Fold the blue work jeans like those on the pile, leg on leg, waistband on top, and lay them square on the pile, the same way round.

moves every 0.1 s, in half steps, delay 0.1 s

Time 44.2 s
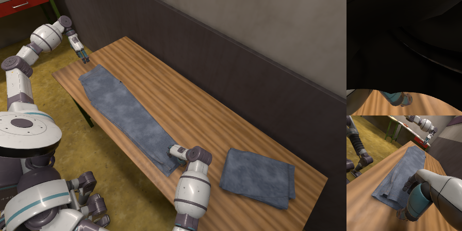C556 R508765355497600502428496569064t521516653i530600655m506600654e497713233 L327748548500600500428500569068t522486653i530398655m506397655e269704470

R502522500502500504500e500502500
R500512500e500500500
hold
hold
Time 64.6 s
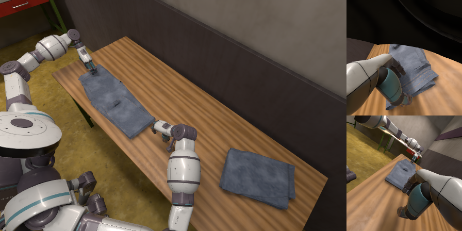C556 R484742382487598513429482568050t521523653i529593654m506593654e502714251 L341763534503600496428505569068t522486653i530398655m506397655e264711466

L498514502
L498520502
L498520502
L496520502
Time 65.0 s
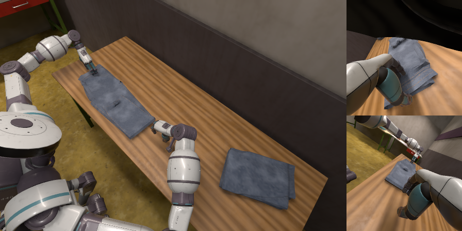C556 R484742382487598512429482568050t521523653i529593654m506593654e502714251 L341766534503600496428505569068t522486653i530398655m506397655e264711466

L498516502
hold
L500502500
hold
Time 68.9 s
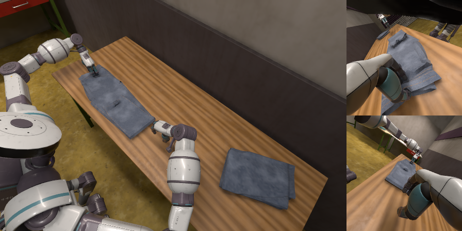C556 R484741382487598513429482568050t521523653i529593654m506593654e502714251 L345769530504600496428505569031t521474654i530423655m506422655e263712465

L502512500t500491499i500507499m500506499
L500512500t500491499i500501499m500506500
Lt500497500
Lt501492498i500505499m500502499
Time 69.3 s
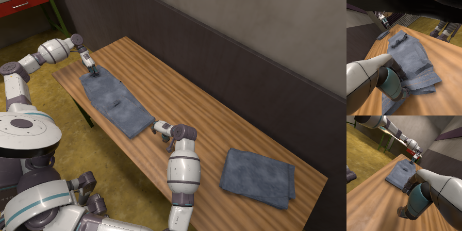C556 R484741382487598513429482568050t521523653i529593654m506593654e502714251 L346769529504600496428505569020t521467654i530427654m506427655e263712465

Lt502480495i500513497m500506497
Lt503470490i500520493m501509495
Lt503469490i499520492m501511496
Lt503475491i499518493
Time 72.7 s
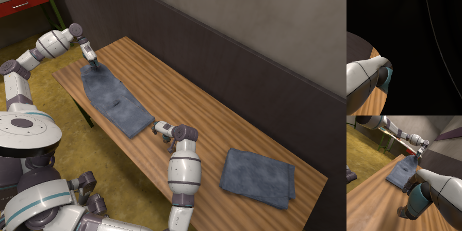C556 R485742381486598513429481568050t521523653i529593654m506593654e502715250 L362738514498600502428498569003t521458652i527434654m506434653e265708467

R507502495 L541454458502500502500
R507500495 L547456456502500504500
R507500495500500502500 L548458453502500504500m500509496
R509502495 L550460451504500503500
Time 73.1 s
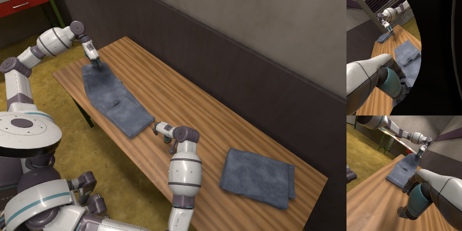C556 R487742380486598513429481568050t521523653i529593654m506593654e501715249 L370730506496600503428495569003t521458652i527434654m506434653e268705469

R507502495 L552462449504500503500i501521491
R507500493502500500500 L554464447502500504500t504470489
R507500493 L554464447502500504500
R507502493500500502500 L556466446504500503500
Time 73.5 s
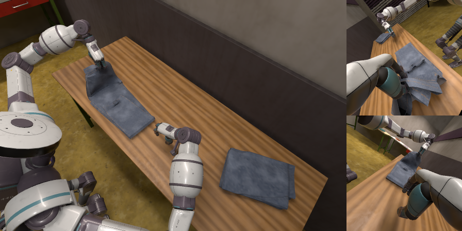C556 R489742379485598514429480568050t521523653i529593654m506593654e501716248 L383721494492599507428490569002t524458653i535436654m505436653e275696472

R507502495500500502500 L556472446504500503500t501469488i493519492m501508496
R507502495 L555478444505500505500e536464513
R507502495 L557484444505500505500i495520491e542468515
R507502495502500502500 L557494444505502505500t503469488i498523490m502508496e544462512
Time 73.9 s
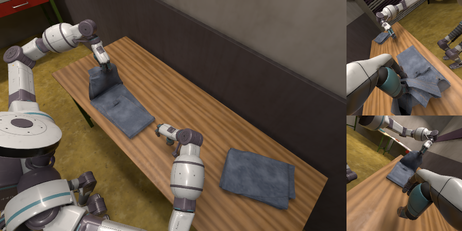C556 R490742378484598515430479568050t521523653i529593654m506593654e501716247 L393715483489599510428485568002t522457653i530434655m505436653e281690475

R507502495 L557500444504502503500e546460510
R507502493 L557502442504500503500
R507500493 L557508442505498505500m500509496
R507500495 L559512444507500505500
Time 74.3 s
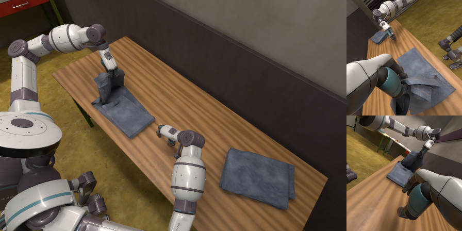C556 R492743376484597515430477568050t521523653i529593654m506593654e500717246 L407715470484598515430478568002t523458653i534436655m507436653e294679478

R507502495 L559516444507500505500
R507502495502500502500 L557518444505500505500t502467488m501509496
R507502495 L557520444505500505500e565470506
R507502495 L556522446507500505500t502467487
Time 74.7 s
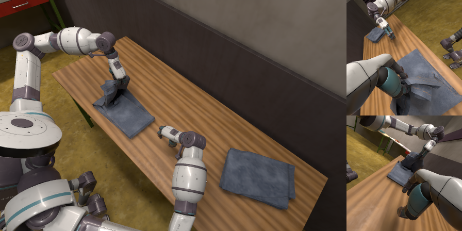C556 R493743375483597516430477567050t521523653i529593654m506593654e500718245 L418718459479596519431472567002t523458653i534436655m505436654e304671478

R507502495 L554526449507500505500t502467487i495522490m501510495
R509500493e499494492 L552532449504500503500
R509500493502500502500 L550538449504500503500
R507502495 L550544451505502505500i498524490
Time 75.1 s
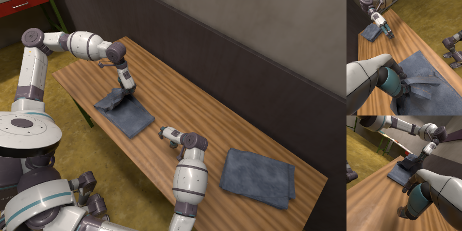C556 R495743374483597517430476567050t521523653i529593654m506593654e500717244 L432725447474594524432465565002t521458654i529435655m506437654e324663478

R507502495 L550546453505502505500
R507502495 L545550456504500503500t504466487
R505502495500500502500 L539550461504500503500m501510495
R503500496 L534548465504500501500
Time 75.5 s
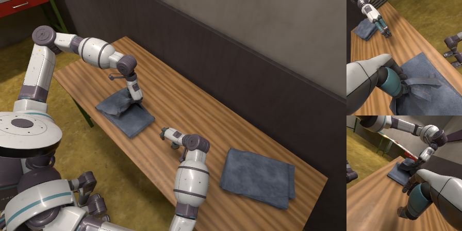C556 R497744373482597517430475567050t521523653i529593654m506593654e500718243 L442736437470591527434460564002t522459654i532436655m506437654e340659476

R505500495 L530546470504500501500t503464486e554506495
R505502495502500500500 L525544475504500501500m500510495e546508496
R506502497 L521540479502500502500
R504500498 L518534484
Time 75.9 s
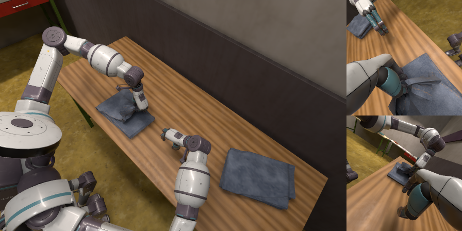C556 R498744372481597518430474567050t521523653i529593654m506593654e499718243 L448746431468590530435456562002t522459654i532437655m506437654e351660475

R502500498 L512530486502500500500m501510495
R502500498 L509524491502500500500i496523490
R502500498 L507516493
L505508495
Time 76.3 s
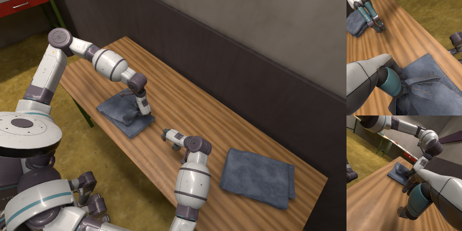C556 R498744372481597518430474567050t521523653i529593654m506593654e499718242 L451752428467589531435455562002t522460654i531437655m505438654e356661474

Lm501510495
hold
hold
Lt504462486
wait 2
L500500500500500502500t504462485m502510495
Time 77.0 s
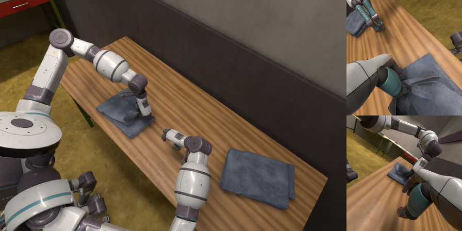C556 R498744372481597518430474567050t521523653i529593654m506593654e499718242 L451753428468589531435455562002t521460655i531437655m505439654e356661474

L500500498
L505506493
L511512491
L515516488
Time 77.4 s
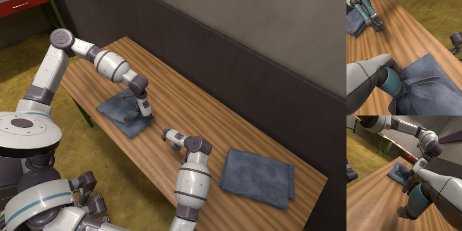C556 R498744372481597518430474567050t521523653i529593654m506593654e499718242 L452754427467589531436455562002t522460655i531437655m506438655e357661474

L514520486
L514522484498500498500
L514522486498500496500
L511518491497500494500
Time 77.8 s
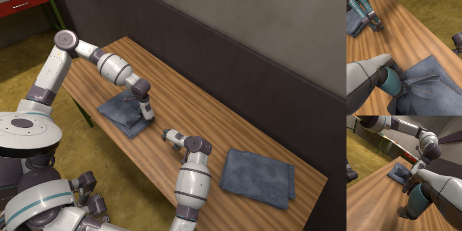C556 R499744372481597518430474567050t521523653i529593654m506593654e499718242 L455759424467589530436455562002t522460655i531437655m506438655e362662473

L507514493
L503508496498502498500
hold
hold
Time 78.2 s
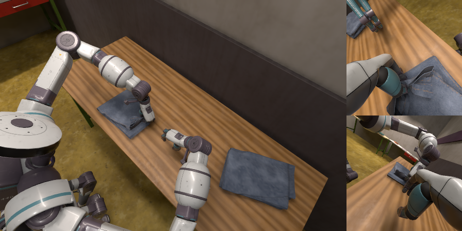C556 R498744372481597518430474567050t521523653i529593654m506593654e499718242 L456761423469591529435458563002t522460655i531437655m506438655e363664473

hold
L504498498498500496500t503463486i498522491m501510495
L505498495495500495500t502478492i499508496m500498498
L503498496493500495500t500504499i500484501m500480501
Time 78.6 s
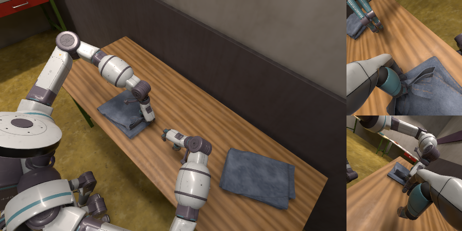C556 R498744372481597518430474567050t521523653i529593654m506593654e499718242 L457761422471592528434460564003t521460655i530436655m506437655e362664474

L503498496493500495500t500521499i500474500m500464502
L505498495495500493500t500525500i499473499m500471500
L505498495495500493500t500519499i499476497
L503498496493500495500t500506499i500489499m500497498
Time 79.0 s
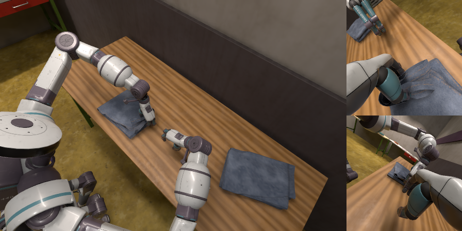C556 R498744372481597518430474567050t521523653i529593654m506593654e499718242 L458761421475594524433465565051t521479654i530409655m506405655e361666475

L504498498493500495500t500500499i500497500
L504498498495500493500t500498500i500502501
L503498496495500493500
L503498496493500495500
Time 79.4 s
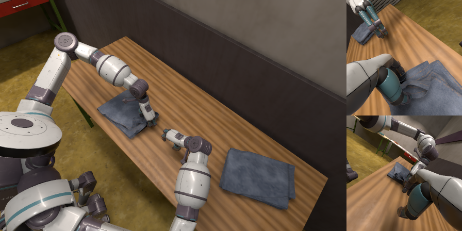C556 R498744372481597518430474567050t521523653i529593654m506593654e499718242 L459760420480596520431472567056t521480653i529404655m506404654e357668476

L504498498493500495500
L504498498493498495500
L503500496493498495500
L503500496495500493500
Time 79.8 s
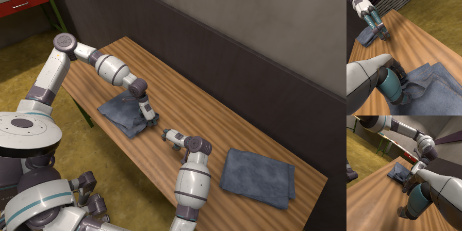C556 R498744372481597518430474567050t521523653i529593654m506593654e499718242 L460760419484598515430478567056t521480653i529404655m506404654e355670477

L505498495495500493500
L504498498493500495500
L504498498493500495500
L506498497495500493500
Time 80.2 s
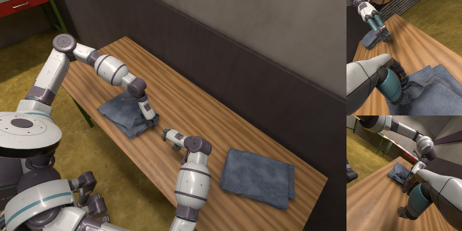C556 R498744372481597518430474567050t521523653i529593654m506593654e499718242 L461760418488599511429483568056t521480653i529404655m506404654e354672478

L503500496495500495500
L501500496496500497500
hold
hold
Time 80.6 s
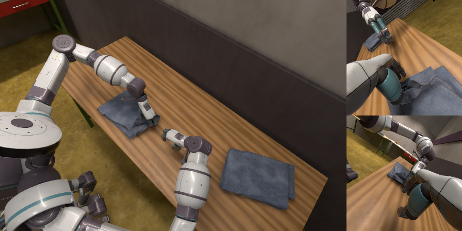C556 R498744372481597518430474567050t521523653i529593654m506593654e499718242 L462759417491599508428488569056t521480653i529404655m506404654e352674479

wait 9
L500498500t500502500i500498500m500498500
L500494500498500498500t500506500i500494500m500494500
L498490500t500509500i500491500m500491500
L496488501498500496500t500511500i500489500m500489500
L498486500498500496500t500510500i500490500m500490500
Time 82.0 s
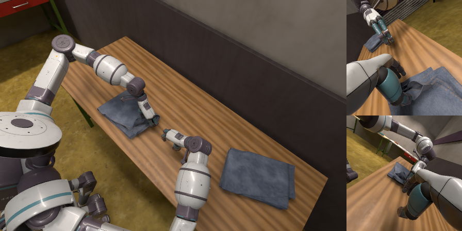C556 R498744372481597518430474567050t521523653i529593654m506593654e499718242 L462758417492599507428490569070t521487653i530397655m506397654e350674480

L496484501496500497500
L496482501493500495500
L496482502493500495500
L494484503495500493500
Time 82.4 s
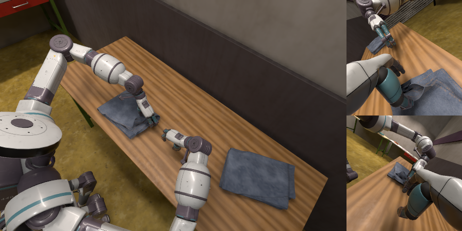C556 R499744372481597518430474567050t521523653i529593654m506593654e499718242 L461754417496600503428495569086t521495653i530389655m506389654e346675481

L492484501495500493500
L490486501493500493500
L488488502491500493500
L486492502491500493500
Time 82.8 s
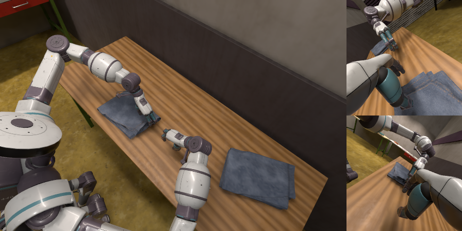C556 R498744372481596518430474567050t521523653i529593654m506593654e499718242 L459751417501600499428502569086t521495653i530389655m506388654e339677482

L483494506491500491500
L477496507491500491500
L473496508491500491500
L475496509491500491500
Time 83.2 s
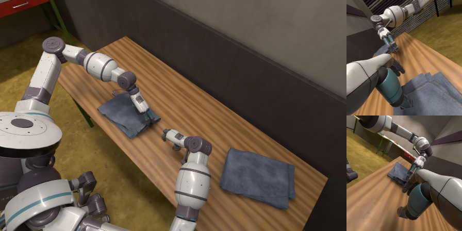C556 R499744372481596518430474567050t521523653i529593654m506593654e499718242 L456750418507600493428510569086t521495653i530389655m506388654e333681483

L475498509493500491500
L477500507493500493500
L481506507491500493500
L484520504493500495500
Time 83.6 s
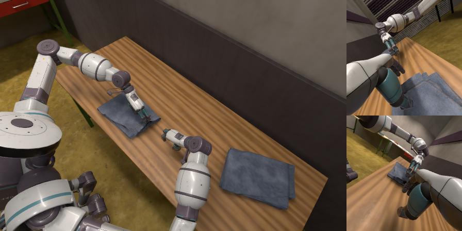C556 R498744372481596518430474567050t521523653i529593654m506593654e499718242 L450749419515598487429520568086t521495653i530389655m506388654e320687484

L488532502495500495500
L492536501496500497500
L496532499496500497500
L507524491e508518501
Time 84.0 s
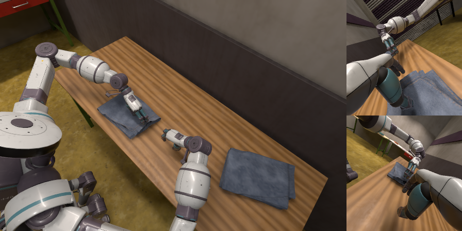C556 R498744372481597518430474567050t521523653i529593654m506593654e499718242 L448756420518597483430525567086t521495653i530389655m506388654e317692484

L516516482
L523508475
L527504472
L527500474
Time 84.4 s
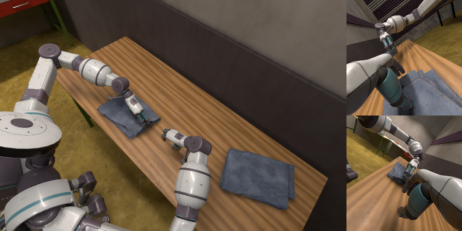C556 R498744372481597518430474567050t521523653i529593654m506593654e499718242 L452759415518597482430526567086t521495653i530389655m506388654e324692485

L525498475
L523500477
L525500475
L525500475
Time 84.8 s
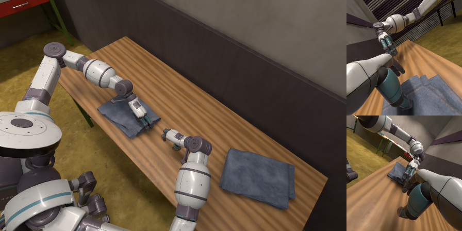C556 R498744372481597518430474567050t521523653i529593654m506593654e499718242 L457759410518597482430526567086t521495653i530389655m506388654e332689484

L525498475
L529498474
L531496472
L529496472
